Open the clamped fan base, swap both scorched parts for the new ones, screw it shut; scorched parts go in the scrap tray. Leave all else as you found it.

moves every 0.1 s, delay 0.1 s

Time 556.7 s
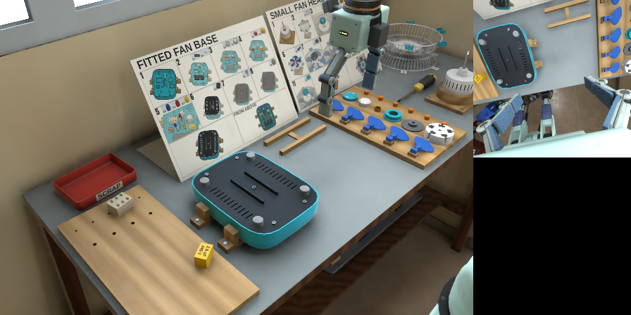C536 R552612449500600500571500570138e560502371

hold
B500499500
B500497500
B501493500
B501490500
B501486500
B501483500
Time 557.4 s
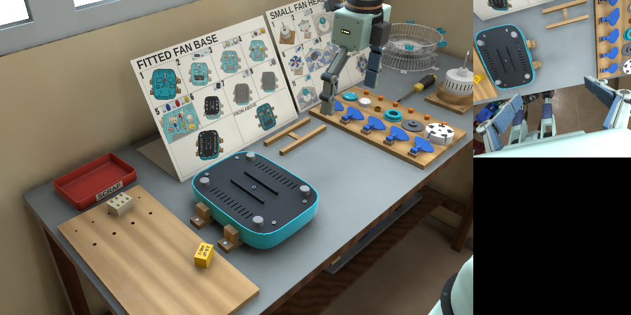C536 R554612451500600500571500570138e563502374

B502480500
B502478500
B502475500
B502472500
B502470500
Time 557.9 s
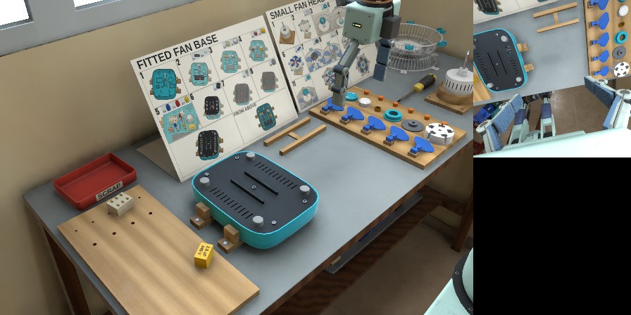C536 R561612459500600500571500570138e569502381

B503468500
B503466500
B503464500
B503463500
B503462500
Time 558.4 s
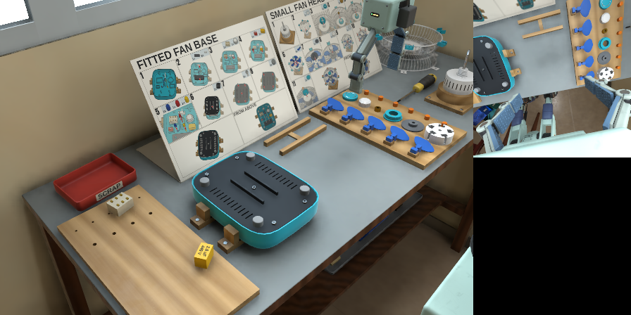C536 R572612473500600500571500570138e580502395

B503462500
B503460500
B503460500
B503461500
B503461500
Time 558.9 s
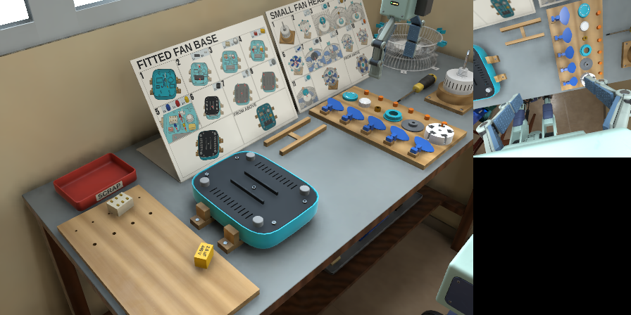C536 R586612489500600500571500570138e594502411

B503461500
B503463500
B503464500
B503466500
B503468500
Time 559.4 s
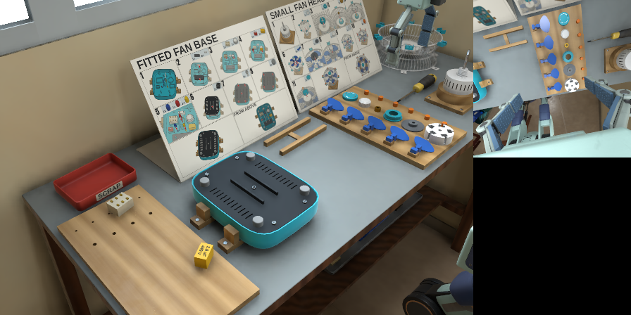C536 R600612506500600500571500570138e610502430

B503470500
B502472500
B502474500
B502477499
B502480499
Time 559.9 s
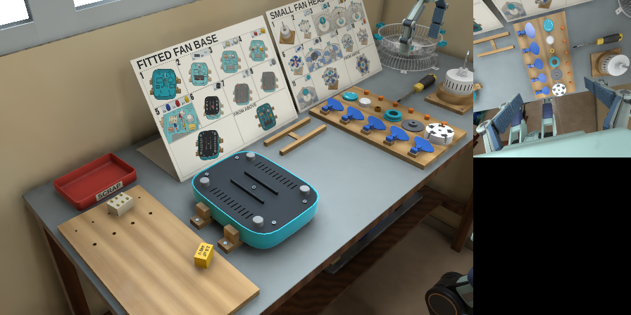C536 R610612517500600500571500570138e618502439

B501483500
B501486501
B501489500
B501492500
hold
